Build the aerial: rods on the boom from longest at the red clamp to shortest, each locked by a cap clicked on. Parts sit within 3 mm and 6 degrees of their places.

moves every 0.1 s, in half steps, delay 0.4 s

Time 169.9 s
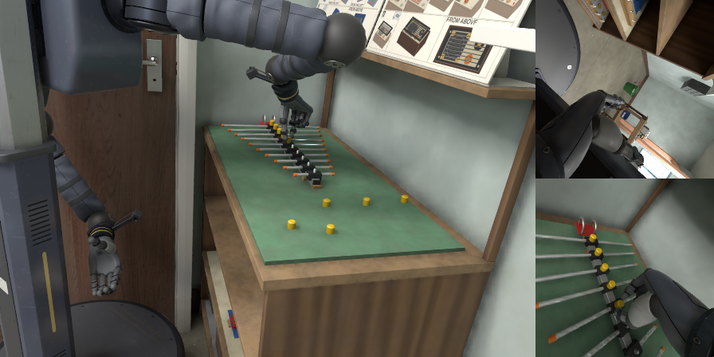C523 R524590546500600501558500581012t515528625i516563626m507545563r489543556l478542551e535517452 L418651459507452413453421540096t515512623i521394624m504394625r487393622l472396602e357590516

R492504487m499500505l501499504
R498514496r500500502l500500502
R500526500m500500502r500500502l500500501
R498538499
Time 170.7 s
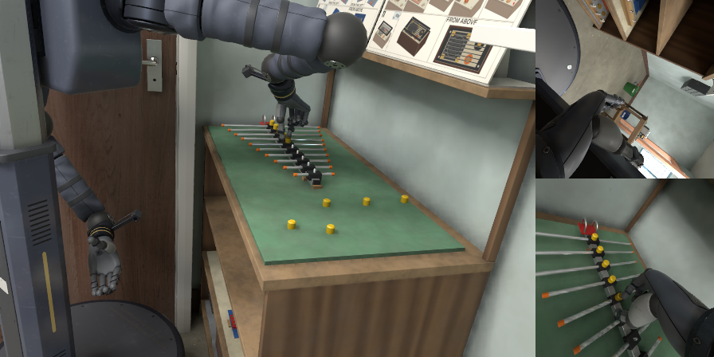C523 R522589542501600503558497581010t515528625i515562624m506544574r491539565l479539559e534517448 L417651458507452412453421539096t515512623i521394624m504394625r487393622l472396602e357590516

Ri499510504
R493546490t500496500i499515505
R493522490i498517505
R494496491t500497500i499518504
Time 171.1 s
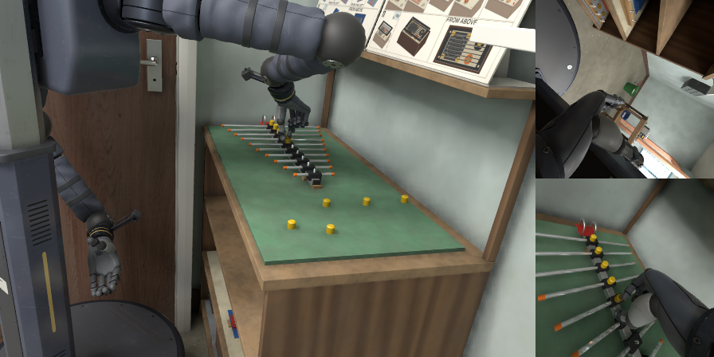C523 R522590542503600505558494581009t515528625i516560622m506544574r490540566l478539559e534517448 L417651458507452412453421539096t515512623i521394624m504394625r487393622l472396602e357590517

R498484489492498504500i499516503
R501478481496494502500i499512501
R499478450497484500500i500496499
R500486418500476500500i500491498
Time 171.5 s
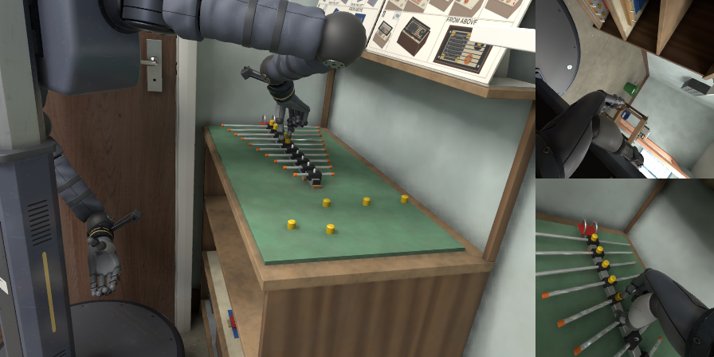C523 R521589541501600502558498581017t515524625i515569626m506544574r490540566l478539559e534517447 L418651458507452412453421539096t515512623i521394624m504394625r487393622l472396602e357591516

R501494402500474500500i501491498
R500500397499472502500i500495499
R500502397499470502500
R499500398500470500500
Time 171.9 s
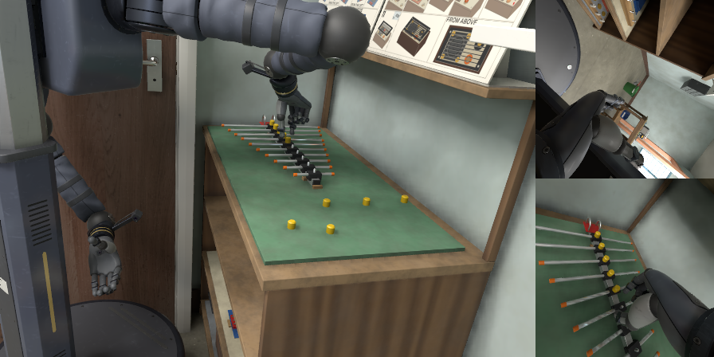C523 R521585528500600501547499588019t515524625i515572626m506544574r490540566l478539559e533514435 L418651459507452413453421540096t515512623i521394624m504394625r487393622l472396602e356591517

R499500398500472500500
R500502397500472500500
R500502397499470502500e423474415
R500500397499470502500e423474429
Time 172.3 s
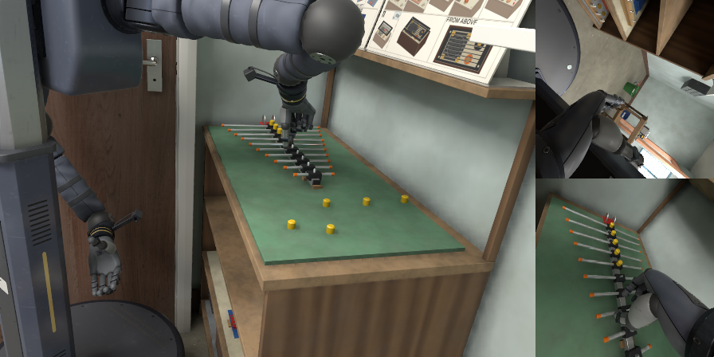C523 R521585505500600500527500596017t515524625i515570625m506544574r490540566l478539559e521510409 L418651459507452413453421540096t515512623i521394624m504394625r487393622l472396602e357590517

R501500400500470500500e424480441
R502500398498470499500e426486449
R499500398500470500500e424496452
R499500398500470500500e426506459
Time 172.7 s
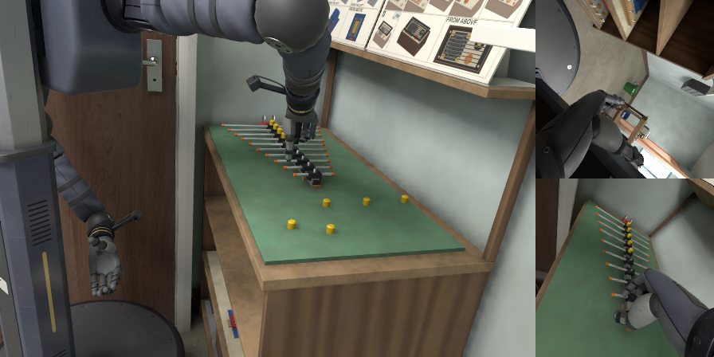C523 R521585485499600500509500600017t515524625i515570625m506544574r490540566l478539559e504505391 L418651459507452413453421540096t515512623i521394624m504394625r487393622l472396602e357590516

R499500398500468500500e433516469
R499500398499468502500
R501502400499470502500
R501504402500472500500
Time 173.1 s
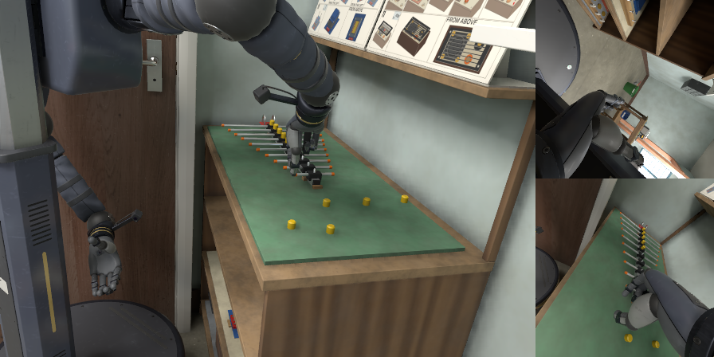C523 R522585460500600500485500599017t515524625i515570625m506544574r490540566l478539559e487504380 L418651459507452413453421540096t515512623i521394624m504394625r487393622l472396602e357590516

R500520418500476500500
R501536441497482500500
R501536471497490500500
R501528491
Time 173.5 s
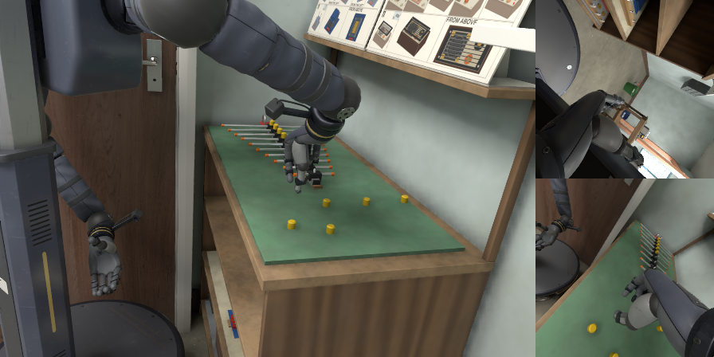C523 R521585441500600501467499594017t515524625i515570625m506544574r490540566l478539559e476506376 L418651459507452412453421540096t515512623i521394624m504394625r487393622l472396602e356591517

R500514500
hold
hold
hold
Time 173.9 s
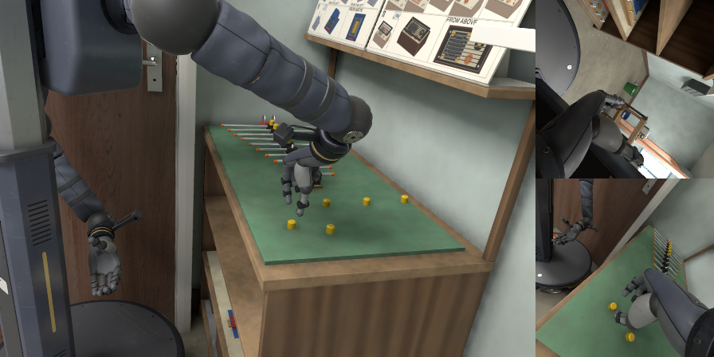C523 R521593433500600500459500591017t515524625i515569625m506544574r490540566l478539559e476508376 L418651459507452413453421540096t515512623i521394624m504394625r487393622l472396602e356591517

R500518500t500504500i500496500
R498536499t500505500i500495500
R501534498t500505500i500495500
R500522500t500505500i500495500
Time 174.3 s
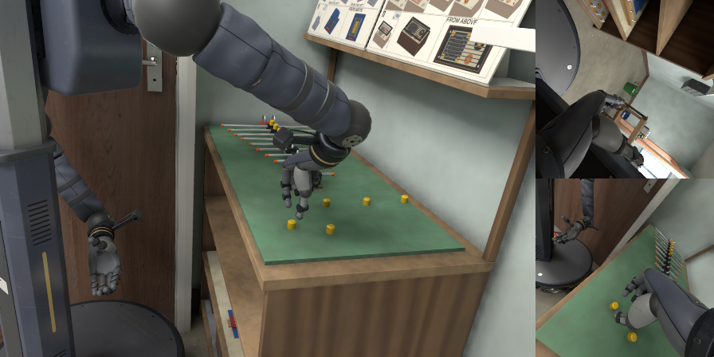C523 R521593433500600500459500591017t515524625i515569625m506544574r490540566l478539559e476508376 L418651459507452413453421540096t515512623i521394624m504394625r487393622l472396602e356591517

R500512500t500505500i501495500
Rt500505500i501495500
Rt500505500i501495500
R500496500t500502499i500497499
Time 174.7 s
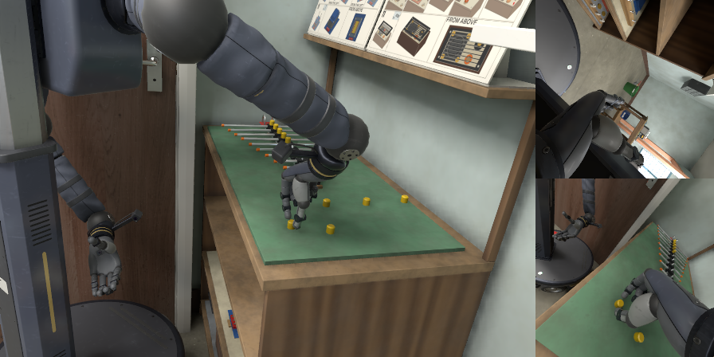C523 R521599433500600500459500591009t515530625i515564626m506544574r490540566l478539559e479510377 L418651459507452413453421540096t515512623i521394624m504394625r487393622l472396602e356591517

R500484500t500506498i500494498m500500498r500500499l500500499
R498466503t501510496i501490496m500500497r500500497l501500497
R498444516500502500500t501512496i502489496m500500497
R500432534500506500500i502489496m500500497r500500497
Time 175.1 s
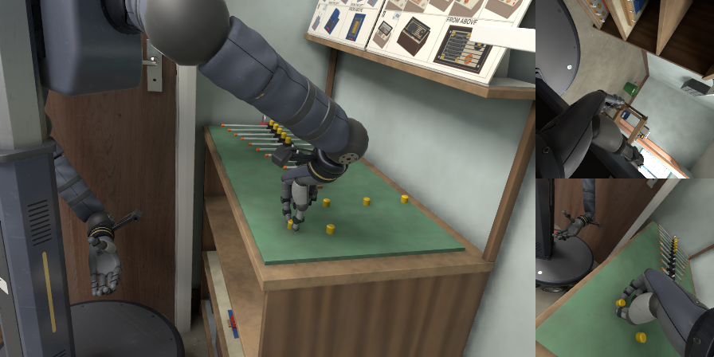C523 R521600433500600500459500591004t515533625i516561626m506544574r490540566l478539559e479510377 L418651459507452413453421540096t515512623i521394624m504394625r487393622l472396602e356591517

R503448561500512500500t501512497m500500497r500500497l501500498
R504474587500518500500m500500497l501500498
R506490601500520500500m500500497r500500497l500500498
R505498602500520500500m500500497l500500498
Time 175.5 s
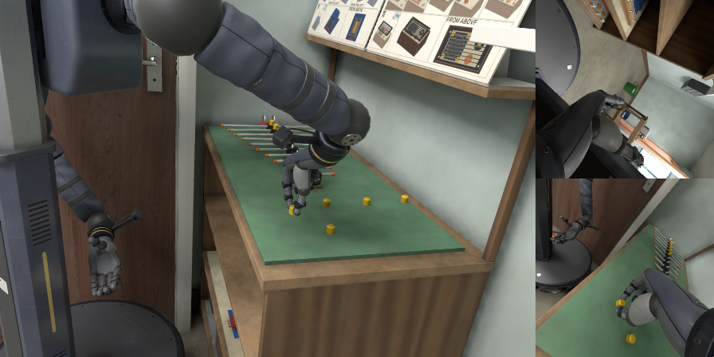C523 R521587438500600500462500593003t515534624i516559625m506544571r490540563l479539556e476506376 L418651459507452413453421540096t515512623i521394624m504394625r487393622l472396602e356591517

R503500601500520500500m500500497r500501497l500500498e562502527
R503500601500520500500
R505498602501520498500m500500497r500501498l500501498
R503500601501520498500
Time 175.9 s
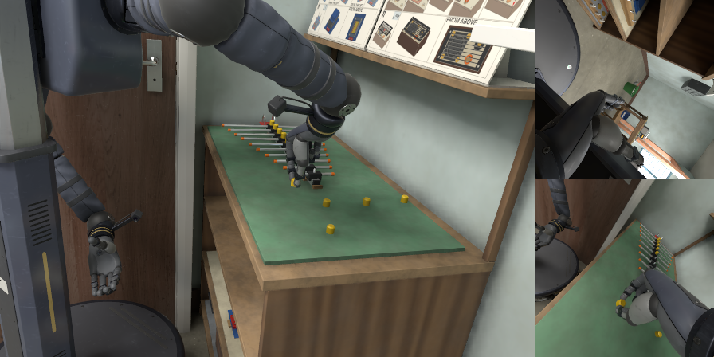C523 R523585457500600499474500597003t515534624i516560625m506544567r490540560l479540554e486504380 L418651459507452413453421540096t515512623i521394624m504394625r487393622l472396602e356591517

R503500601502520501500
R503500601502520501500m500501499r500501499l500501499
R505500600500522500500
R506500601501522498500
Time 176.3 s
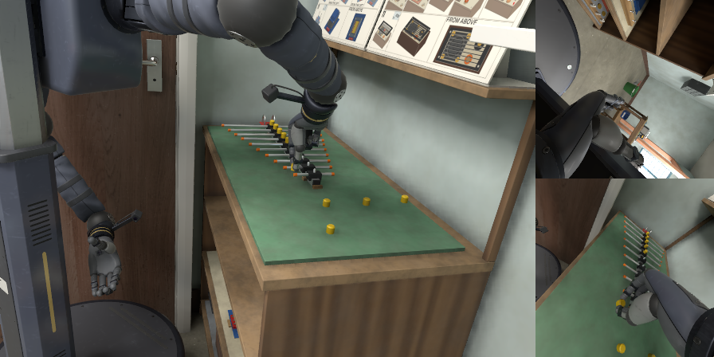C523 R524585479500600499489501599003t515534624i516560625m506544564r490541557l478540552e502504389 L418651459507452413453421540096t515512623i521394624m504394625r487393622l472396602e357590516

R506500601501522498500r500502499
R505498600500522500500
R503498601500520500500
R505500600501520498500e545516594
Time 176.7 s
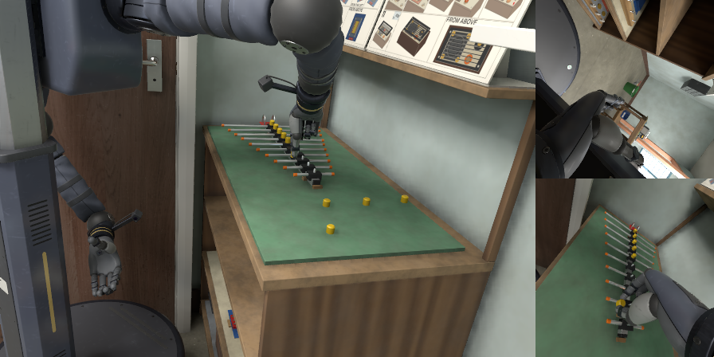C523 R525585504500600500505500600004t515534624i516560625m506545563r490542556l478541551e517508403 L418651459507452413453421540096t515512623i521394624m504394625r487393622l472396602e357590516

R505504592501520498500e537510589
R503508578500516500500
R502516548500510500500
R502516521
